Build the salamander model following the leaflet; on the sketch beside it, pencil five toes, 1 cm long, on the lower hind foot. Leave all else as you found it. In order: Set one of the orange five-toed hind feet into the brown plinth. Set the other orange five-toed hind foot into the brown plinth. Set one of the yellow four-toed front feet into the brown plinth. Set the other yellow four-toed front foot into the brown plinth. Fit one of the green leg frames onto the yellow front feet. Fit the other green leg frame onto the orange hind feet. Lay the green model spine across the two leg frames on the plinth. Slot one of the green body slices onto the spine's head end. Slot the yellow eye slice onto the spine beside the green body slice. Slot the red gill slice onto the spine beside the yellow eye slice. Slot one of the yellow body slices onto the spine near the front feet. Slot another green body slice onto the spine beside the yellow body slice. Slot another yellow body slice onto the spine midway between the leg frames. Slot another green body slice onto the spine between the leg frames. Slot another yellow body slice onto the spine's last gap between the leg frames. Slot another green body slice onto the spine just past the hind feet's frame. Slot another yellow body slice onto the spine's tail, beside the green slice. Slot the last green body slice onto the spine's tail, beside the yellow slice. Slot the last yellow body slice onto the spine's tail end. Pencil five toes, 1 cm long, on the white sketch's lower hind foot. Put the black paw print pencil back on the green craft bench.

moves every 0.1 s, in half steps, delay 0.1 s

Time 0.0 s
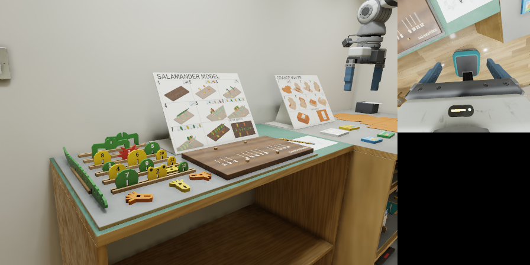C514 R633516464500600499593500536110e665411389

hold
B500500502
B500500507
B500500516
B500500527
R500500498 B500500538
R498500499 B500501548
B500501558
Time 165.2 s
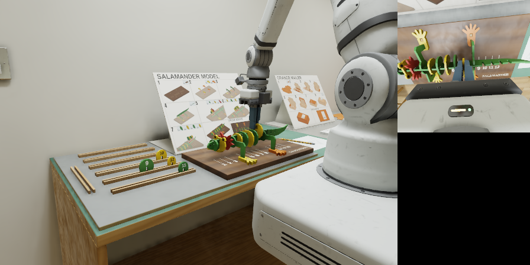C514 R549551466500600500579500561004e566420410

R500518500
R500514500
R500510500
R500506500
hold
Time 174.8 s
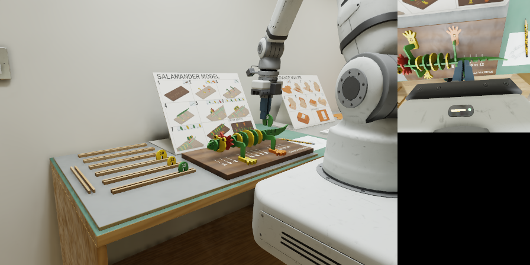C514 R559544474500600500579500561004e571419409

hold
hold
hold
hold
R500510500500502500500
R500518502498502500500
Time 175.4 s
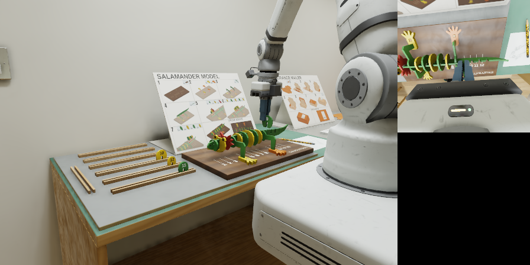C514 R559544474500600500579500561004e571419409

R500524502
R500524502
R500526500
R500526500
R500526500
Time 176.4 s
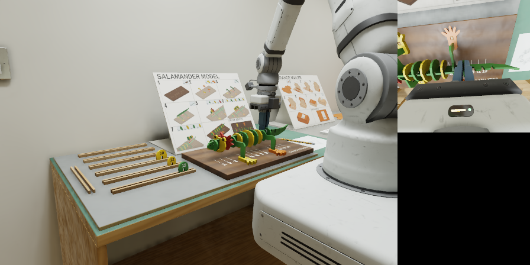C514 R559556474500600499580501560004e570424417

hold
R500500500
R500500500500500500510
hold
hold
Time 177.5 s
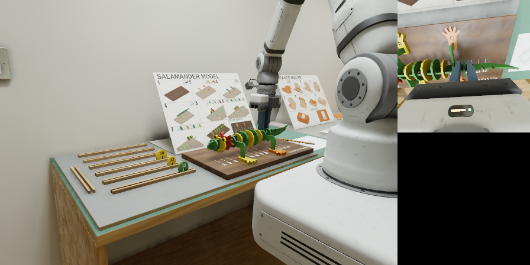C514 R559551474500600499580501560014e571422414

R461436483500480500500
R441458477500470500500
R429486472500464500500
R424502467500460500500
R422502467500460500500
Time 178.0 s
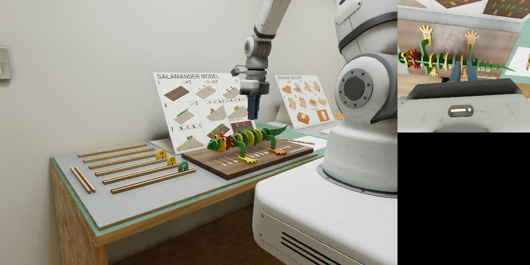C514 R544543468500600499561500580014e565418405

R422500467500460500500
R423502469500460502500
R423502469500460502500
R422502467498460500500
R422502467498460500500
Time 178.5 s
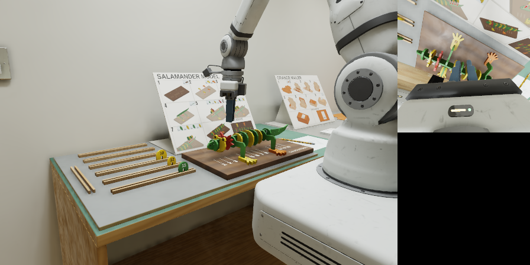C514 R524543459500600500528500596014e557418402

R423502469500460502500
R423500469500460502500
R422500467500460500500
R422502467500460500500
R423502469500460502500
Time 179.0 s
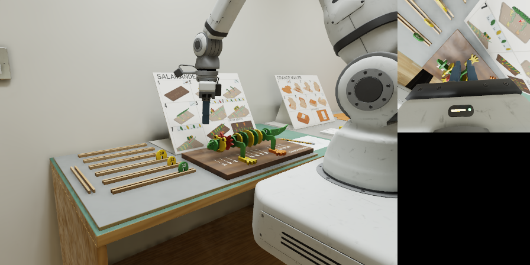C514 R504544451501600500492500600014e547420400

R423502469500460502500
R423500469500460500500
R422500467498460500500
R422504467498460500500
R423512469500462502500
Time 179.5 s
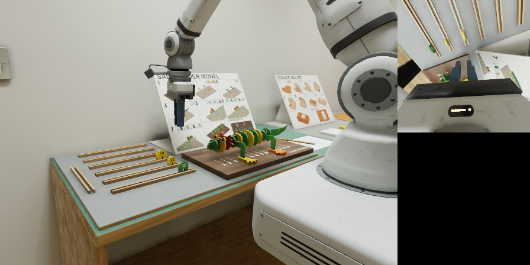C514 R483544442501600500457501590014e537424398

R427524470500464502500
R447544478500472502500
R470562489500484500500
R489556497
R496540499
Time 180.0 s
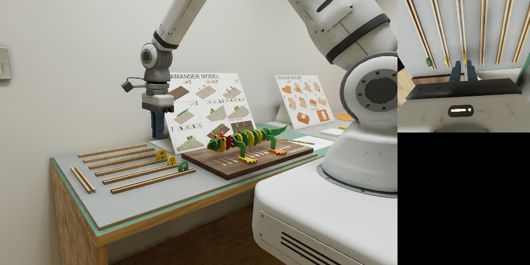C514 R472556437501600500439501579014e526431400

R501524498500500502500
R502514500
hold
hold
R500500500
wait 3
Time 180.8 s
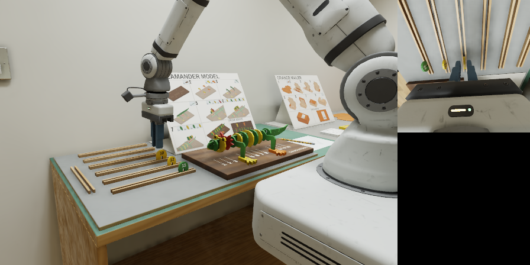C514 R472559437500600500439500579014e525433401

R500514500
R498528500
R499532502500500498500
R499526502
R502518500
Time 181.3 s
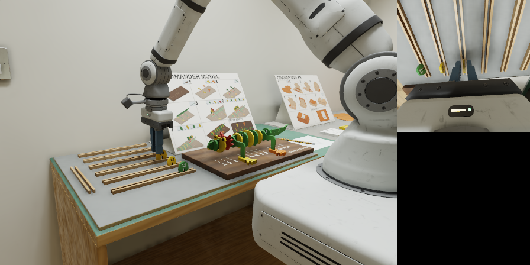C514 R471565438501600500439501579014e522436403

R501512498
hold
R500502500
R500500500500500500486
hold
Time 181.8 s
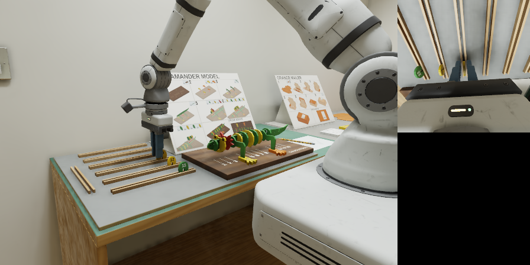C514 R472567437501600500439501579014e521437403

R500498500
hold
hold
R500500500
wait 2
R500482500
R500460500
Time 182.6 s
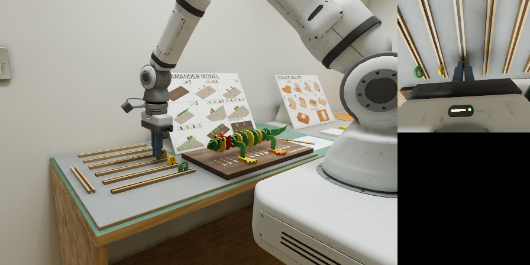C514 R471567437501600500439501579004e522436403

R502430500
R504410499
R511398503500504500500
R523400509498510500500
R548428519498522500500
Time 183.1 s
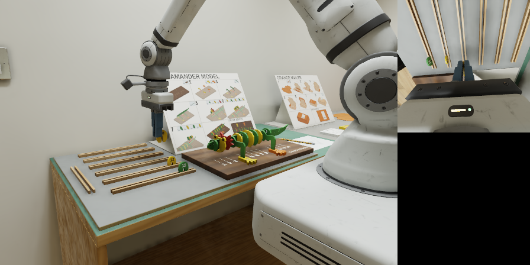C514 R473546438500600500441500581004e533426396

R571462528500534500500
R580488534500540498500
R580498534500540498500
R580502534500538500500
R580500534502538500500
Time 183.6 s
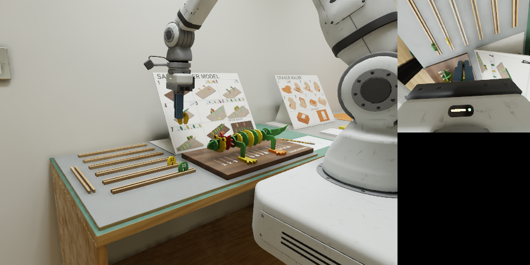C514 R491539446500600499468501595004e545420397

R582498532501538498500
R580500532500540498500
R580500534500540500500
R582500534500540500500
R582500532500538500500
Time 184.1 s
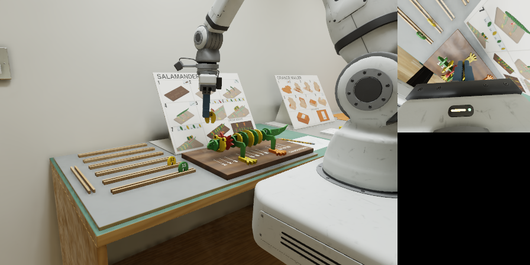C514 R512539455500600499503501600004e554418399

R580500532502538500500
R580500534501538498500
R580500534500540498500
R580500532500540500500
R580498532500538500500
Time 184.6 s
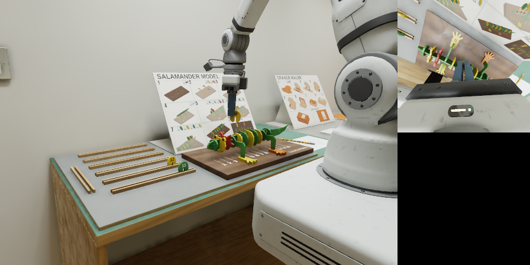C514 R533539464500600500538501592004e563417402

R582498532500538498500
R580500534500540498500
R580500534502540500500
R578502533502538500500
R569508529500532500500
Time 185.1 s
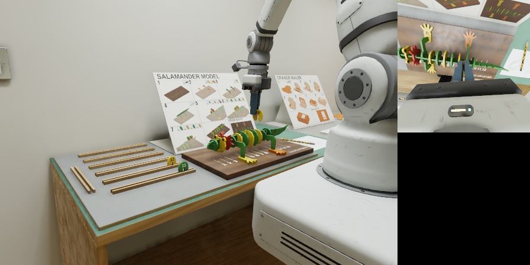C514 R554539473499600500568500573004e571417406

R555516524500526498500
R534522514500516498500
R515524504500508500500
R504520501
R500514500
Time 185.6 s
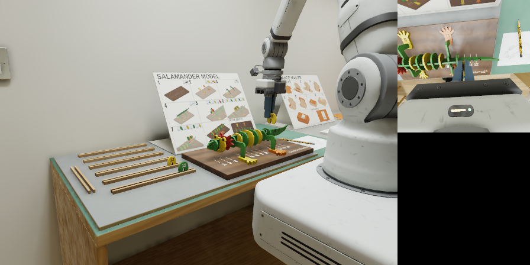C514 R564543477499600500579501561004e573420411

R500508500
hold
hold
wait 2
R500508502501500498500
R500516502
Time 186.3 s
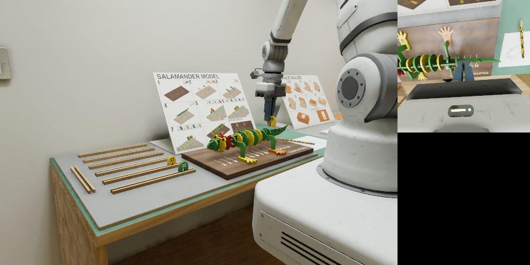C514 R564545477500600500579500561004e573420412

R499522502
R499524502
R500524500500502500500
R500524500
R500522500
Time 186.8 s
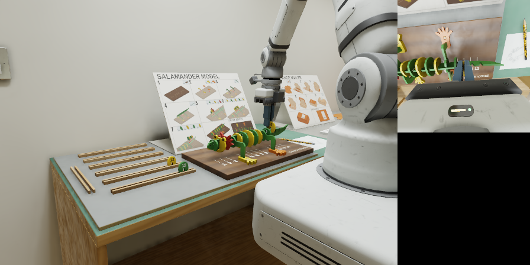C514 R564551478501600500580499560004e572423416

R500522500
R500518500
R500512500
hold
hold
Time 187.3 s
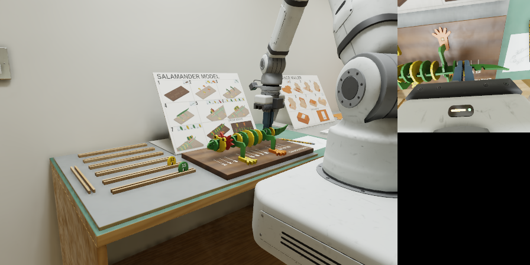C514 R564556478501600500580499560004e572425419

hold
R500500500500500500510
hold
hold
hold
hold
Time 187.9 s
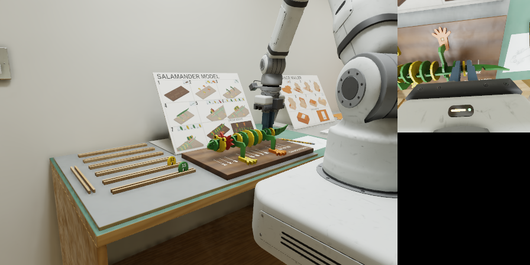C514 R564556478501600500580499560014e572425419

hold
R500480500
R500458498500498500500
R489438488500492500500
R473434476500484500500
R456454463500474500500
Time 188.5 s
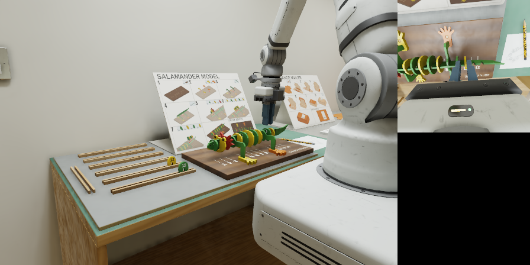C514 R561545475501600500576499565014e572420410

R443484452500466500500
R438500447498462500500
R438502447500462500500
R438500447500462500500
R438500447500462500500
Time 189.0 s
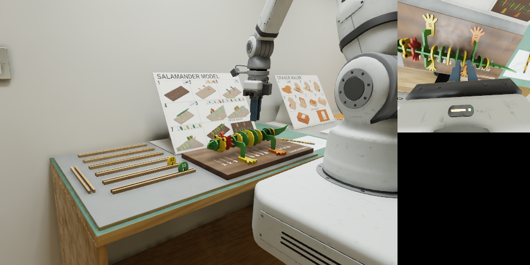C514 R546543462501600501551499586014e566416401

R438502447498462500500
R438502447498462500500
R438500447499462502500
R438500447500462502500
R438500447500462500500
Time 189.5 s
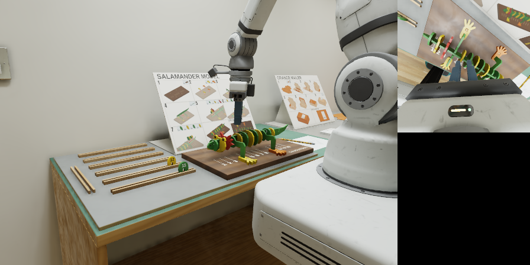C514 R530543448500600501519499598014e561414394

R438500447498462500500
R438502447498462500500
R438502447500464502500
R438500447500464502500
R438500449498462500500
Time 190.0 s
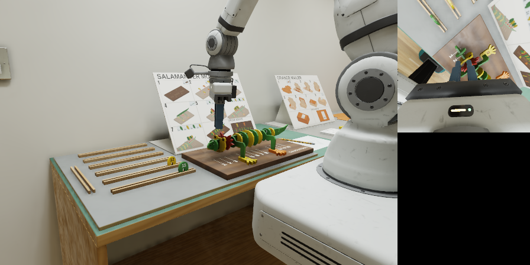C514 R514543434500600501485499599014e555414389

R438500449498462500500
R436500448498462500500
R437500445500462500500
R440504447500462502500
R443522452499466502500
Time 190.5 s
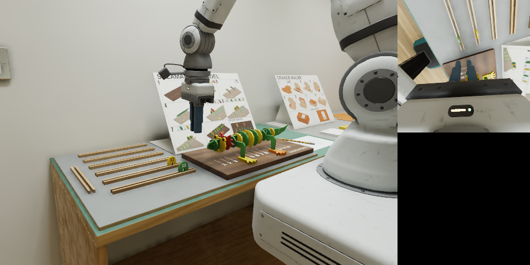C514 R498544420500600501452500588014e548415384

R449540459498470500500
R465556474500480500500
R485560487500490500500
R497550497
R500534500
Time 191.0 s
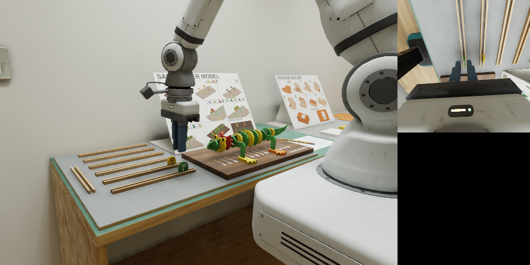C514 R490557414501600500439500579014e536421387

R500520500
R502512500
R502506500
hold
hold
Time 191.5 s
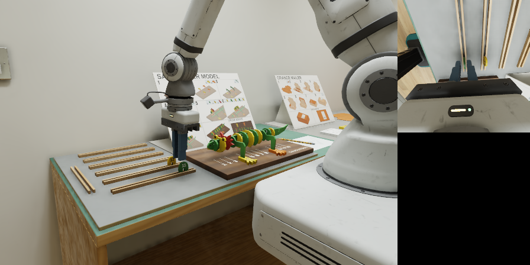C514 R490560414500600500439500579014e534422389

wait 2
R498514500
R496528501
R497532503
R500526500
R502516500
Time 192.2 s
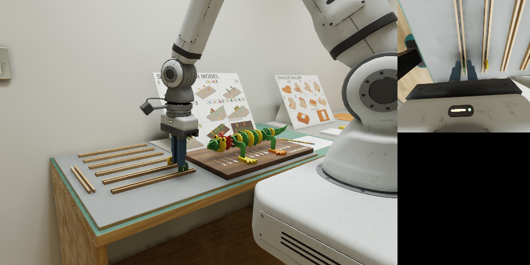C514 R490565414500600500439500579014e530425391

R502512500
hold
R500502500
R500498500499500502486
hold
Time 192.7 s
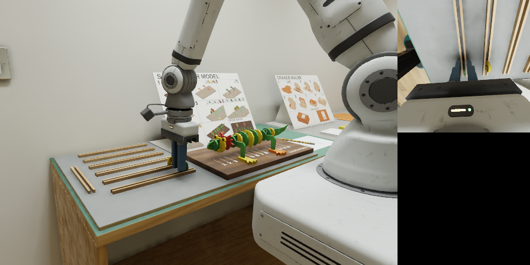C514 R490567414500600500439500579014e529426392

R500500500500500500500
hold
hold
R500500500
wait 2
R500482500
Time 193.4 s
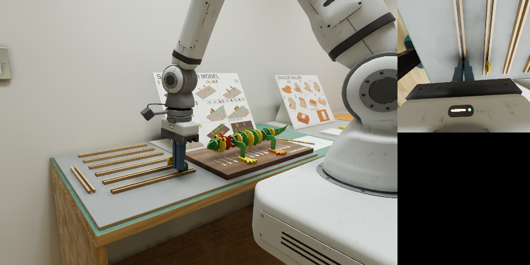C514 R490567414500600500439500579004e529426392

R500460500
R500432500
R502412501
R510398506500504500500
R522400515500512500500
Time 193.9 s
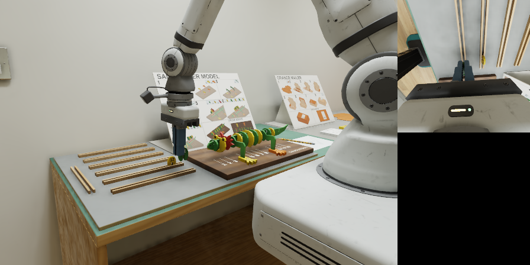C514 R490552414500600500439500579004e541417385

R541428533500524500500
R557464550500532498500
R568490558500538498500
R569498557500540498500
R571500557500540500500
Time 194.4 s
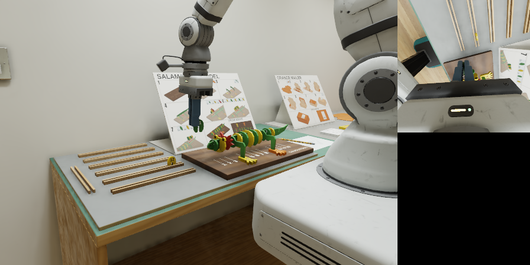C514 R503539425500600500462500592004e554413384

R569500557502538500500
R569500557502538500500
R569500557500540498500
R569500557500540498500
R569500557501540498500
